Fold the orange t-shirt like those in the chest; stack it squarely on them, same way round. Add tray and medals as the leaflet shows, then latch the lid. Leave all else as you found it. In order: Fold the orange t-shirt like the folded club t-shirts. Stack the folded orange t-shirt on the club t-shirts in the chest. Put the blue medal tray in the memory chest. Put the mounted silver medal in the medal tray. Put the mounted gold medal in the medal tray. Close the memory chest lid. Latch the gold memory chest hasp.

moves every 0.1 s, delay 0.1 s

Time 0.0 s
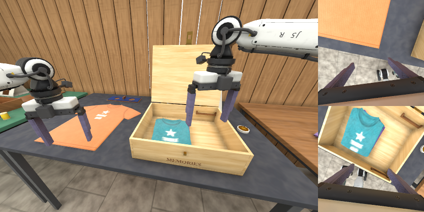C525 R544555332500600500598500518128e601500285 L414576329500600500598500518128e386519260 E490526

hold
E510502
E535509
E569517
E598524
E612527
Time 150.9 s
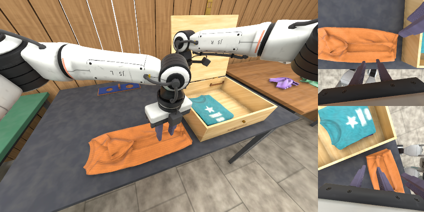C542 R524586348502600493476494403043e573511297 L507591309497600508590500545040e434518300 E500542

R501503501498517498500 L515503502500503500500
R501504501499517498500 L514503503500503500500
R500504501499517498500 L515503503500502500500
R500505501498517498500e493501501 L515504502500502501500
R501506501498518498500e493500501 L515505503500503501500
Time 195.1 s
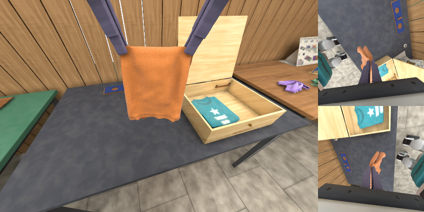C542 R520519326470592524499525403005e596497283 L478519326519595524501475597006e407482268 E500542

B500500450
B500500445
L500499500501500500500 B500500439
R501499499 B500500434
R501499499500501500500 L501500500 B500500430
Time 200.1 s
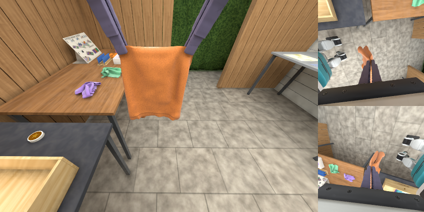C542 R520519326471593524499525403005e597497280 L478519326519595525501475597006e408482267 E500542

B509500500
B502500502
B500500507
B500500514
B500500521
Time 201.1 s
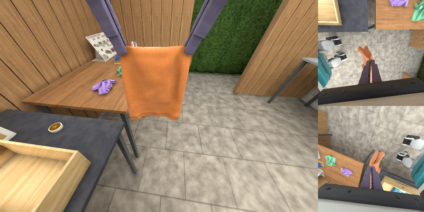C542 R519519326471592524499525403005e598497280 L478519325519595525501474597006e408482270 E500542

B500500557
R499500499 L499499499500499500500 B500500562
B500500567
R499500500500499500500 B500500571
B500500574
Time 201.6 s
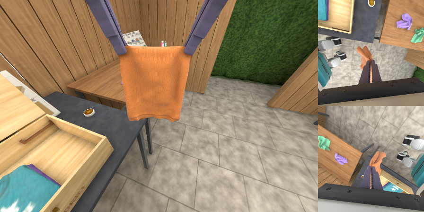C542 R519519326471592524499525403005e598497279 L478519325519595525500475597006e409482271 E500542

B500500577
B500500579
B500500581
B500500582
B500500583
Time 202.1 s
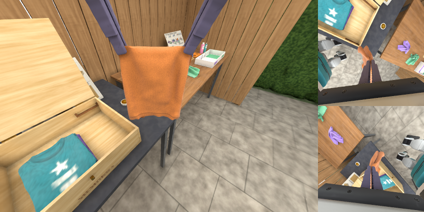C542 R519519326470592524500525403005e598497278 L478519325519595525500475597006e409482271 E500542

B500500583
B500500582
B500500581
L500500500 B500500580
B500500577
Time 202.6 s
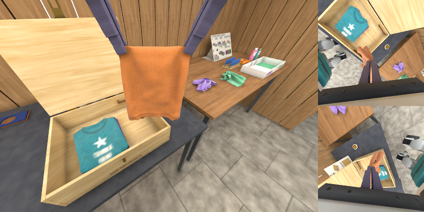C542 R519519326471593524500525403005e598497279 L478519325519595525500475597006e409482271 E500542

B500500574
B500500571
B500500567
B500500563
B500500558
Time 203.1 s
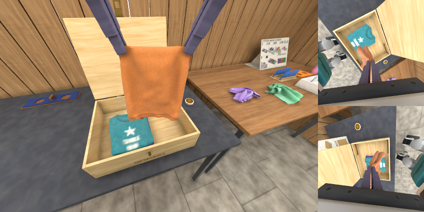C542 R519519326471593524500525403005e598497279 L478519325519595525500475597006e409482271 E500542

R501500500 B500500552
L501500500500500500490 B500500546
B500500541
B500500535
B500500528
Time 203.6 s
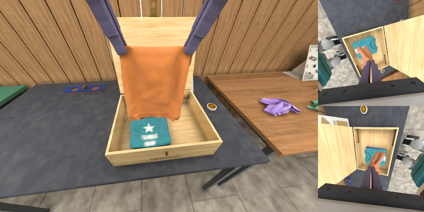C542 R519519326471592524500525403005e597497280 L478519326519595525500474597005e408482270 E500542

B500500521
R501500500 B500500515
L501500500 B500500508
R501500499
hold
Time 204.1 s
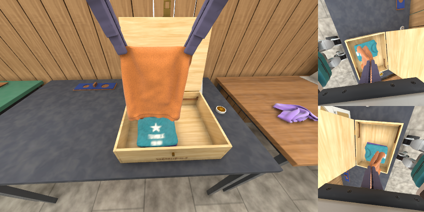C542 R520519326470592524500525403005e597497281 L478519325519595525500474597005e407482269 E500542

hold
hold
hold
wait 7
R499500507 L499500507
R498500515 L498500514
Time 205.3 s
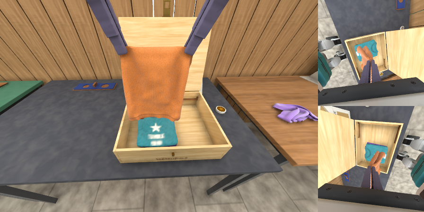C542 R520519325470592524500525403005e597497281 L478519326519595525500475597005e407482269 E500542

R497502525501499499500 L498502523500499499500
R497502531501499498500 L497502529501499498500
R497502533501499498500 L497502531501499498500
R497503534 L497503532502499498500
R497504534502500499500 L497504532
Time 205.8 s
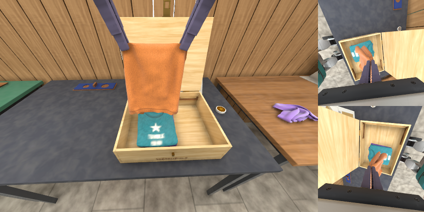C542 R518520339472593524502525403005e589497286 L477520338521595525499474597005e411485274 E500542

R497505533502499498500 L497504532501499499500
R497505533502499498500 L498505532501498498500
R498506533 L498506532502498498500
R498509533502500499500 L498509532e515506511
R499512532503500499500 L499511531502500500500
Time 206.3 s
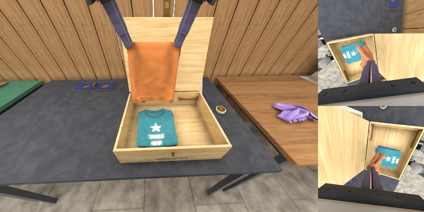C542 R517523357474593525503527404005e576499291 L475523356523593527497473596005e418489282 E500542

R499515530503500500500 L499514529503500500500
R499518527 L499518528
R499522524502500500500 L499523524502499500500
R499526521 L499526520
R499528515502500500500 L499529515
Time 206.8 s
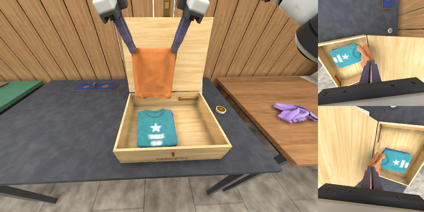C542 R516532373474593528504530405005e566503295 L475532371523593530496470595005e425495289 E500542

R499529510 L500530511501500500500
R500525506 L500525506
R500518503 L500517503
R500509500 L500508501
hold
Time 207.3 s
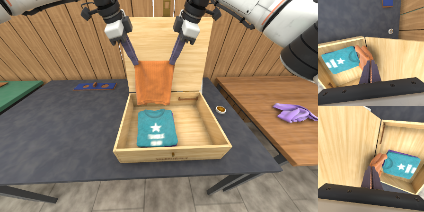C542 R516546378474592529503531405005e569511298 L475546377523592531496469595005e423501292 E500542

L500500499
hold
hold
hold
hold
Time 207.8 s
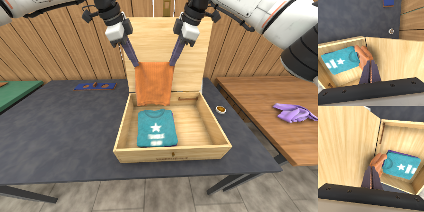C542 R516547378474592529503531405005e569511298 L475547377523592531496469595005e423501292 E500542

hold
hold
hold
R500502496 L500501496
R500504492 L500504491
R501506487 L500506486
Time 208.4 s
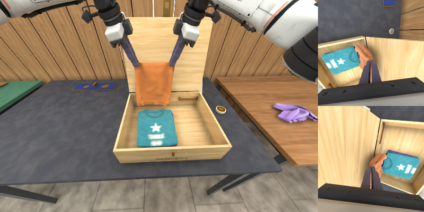C542 R516548377475592529503531405005e570511298 L475547375523592531496469595005e422501292 E500542

R501508482 L501508483
R501509480 L501509482
R501510481 L500511481
R501511483 L500511482e487497492
R501512483e516502495 L501512483e489497492
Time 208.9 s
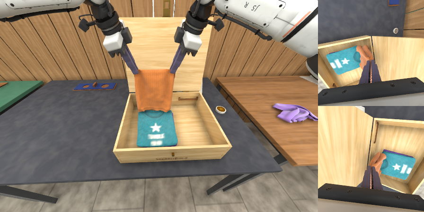C542 R516552368475592530503532405005e582513296 L475553366523592532496468595005e413500288 E500542

R501513483 L501512483
R500513484 L500512484
R500514484 L500513484
R501514484 L501514485
R501514485 L501515485
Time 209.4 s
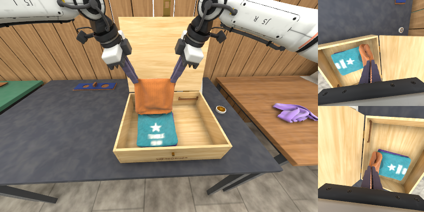C542 R517559359474592530503532405005e590515294 L475559357523592532496468595005e406499284 E500542

R501514486 L501514486
R501511489 L500512488
R500508492 L500508492
R500505496 L500504496
L500502499
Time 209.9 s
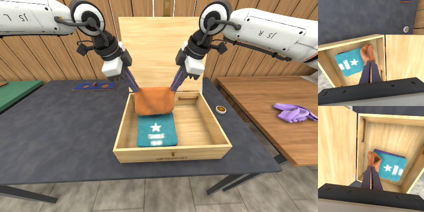C542 R517565353474592529503531405005e596517292 L476565351523592531496469595005e402500282 E500542

R500500500
hold
hold
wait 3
R500501495 L500501495
R501503489 L500502489
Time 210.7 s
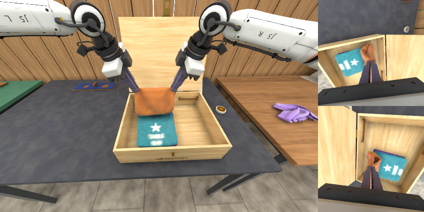C542 R517566353474592529503531405005e596518292 L476566351523592531496469595005e402501282 E500542

R501504483 L500504483
R501506479 L501506479
R501508478 L501508478e493496492
R501509478 L501508478e493497493
R501510478 L501509478499500500500e493498494
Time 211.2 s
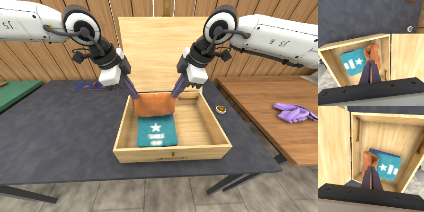C542 R517568343474592530503532405005e601518289 L476569342523592532496468595005e398499279 E500542

R501511479 L501511479e494499494
R501512479498500500500 L501512480499500500500e495500495
R501513480 L501513480
R501514481 L500514481499500500500
R501515481499499499500 L500515481498500500500
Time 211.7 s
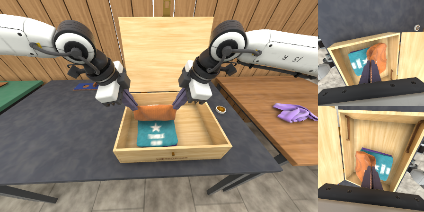C542 R518575332474592528503530405005e605520287 L476575330523592531497469595005e395499276 E500542

R501516482498499499500 L501516482498500500500
R500517483 L501517483498500500500
R501518484497500500500 L501518484497500499500
R501518484497500500500 L501518484496499499500
R500519485497500500500 L500519485497500500500e501502503
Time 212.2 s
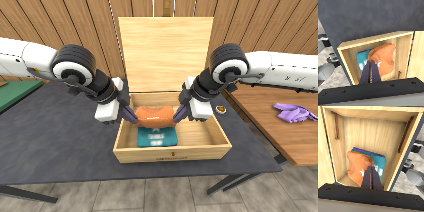C542 R518584322475593526504527404005e608524286 L477584320523593527497473596005e393501276 E500542

R500520486496500500500 L500520486497500500500
R501521488496500500500 L501521488496500500500
R501522489496499500500e501507500 L501522489496500500500
R500522491496499500500 L500522491496500500500
R500521492496500500500 L500522491496500500500
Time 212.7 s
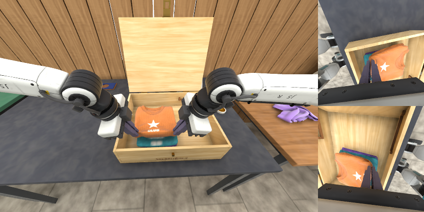C542 R519595315475595519504521402005e609528286 L477595313523595521496479598005e394504278 E500542

R500518494497500500500 L500518494496500499500
R500513496498500500500 L500513496
R500507498 L500507499499499500500
R500502500499500500500
hold
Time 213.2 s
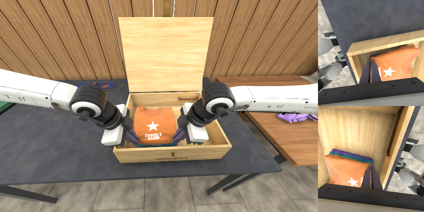C542 R519604312475596515504516401005e609532287 L477604310524596516496484599005e395509281 E500542

R500500500
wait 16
R500500500500500500510 L500501500500500500510
L500500500500500500509
hold
hold
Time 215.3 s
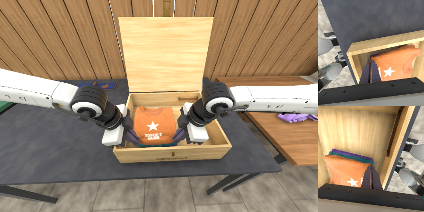C542 R519604312475596514504516401005e609532287 L477604310524596517496484599011e395508281 E500542

hold
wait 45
R500500500500500500508 L500501500500500500508
hold
hold
hold
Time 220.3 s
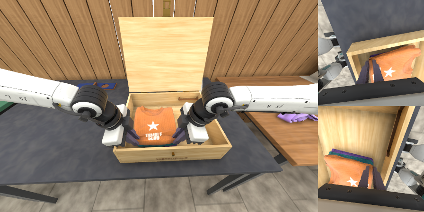C542 R519604312475596514504516401015e609532287 L477604310524596516496484599014e395509282 E500542

hold
hold
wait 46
R501497500 L498496500
R503491500 L497490500e497493494
R506482500 L495482499
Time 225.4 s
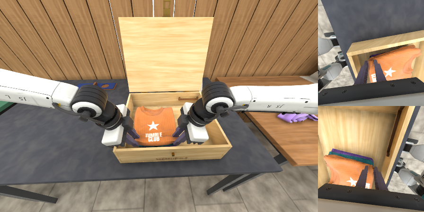C542 R519603312475596514504516401023e609532286 L477603310524596516496484599022e395508281 E500542

R509475499 L492476498
R510472499 L490472498
R511471498 L489470497
R512471497 L488471496500500500503
R513472496 L488472495
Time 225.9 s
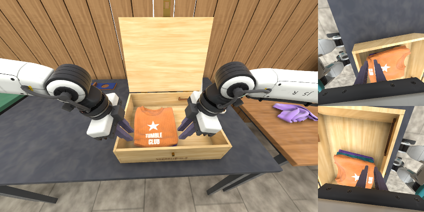C542 R523590312475596514504516401023e613527282 L472590310524596517496484599022e389505273 E500542

R516474495500499499504e509487487 L487474495500502502505e490494483
R519476495501498497500 L485476495500504503500e492494484
R521477494502498497509 L483478495501505503504
R522479494502498497500 L482479496501505503500
R524481493501498497505 L482481496501504503505
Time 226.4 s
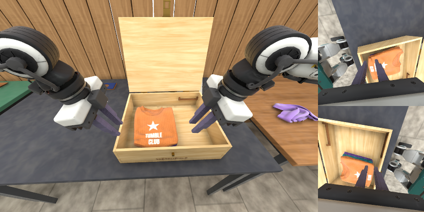C542 R533576309477596516506518402032e619521274 L464576307522596517501482598030e382503263 E500542

R526483492501498497500 L482483496501504504500
R527485492501498498505 L482485496502504504506
R527486492501498498500 L481486496502504503500
R524490492501498497504 L483490496501504503503
R519493494 L487493497500503502500
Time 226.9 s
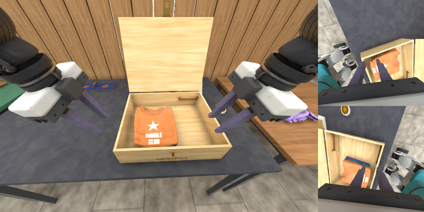C542 R547566304480596518511520403042e627521263 L454566304518597518510480597041e376505255 E500542

R513496497 L492496499500502501500
R506499499500500499500
L499500500
R499500500
hold
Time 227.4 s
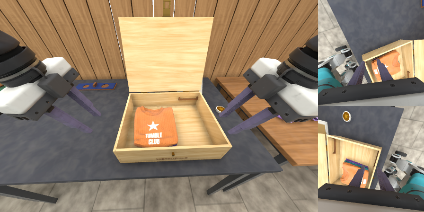C542 R553564303482597518512521403046e629522259 L450564304517597518514479597044e375507253 E500542

B500500498
B500500494
B500500488
B500500480
B500500473
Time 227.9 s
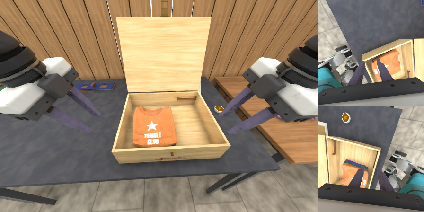C542 R553564303482597518512521403046e629522259 L450564304517597518514479597044e375507253 E500542

R501500500 B500500467
L501500500 B500500462
B500500456
B500500450
B500500445
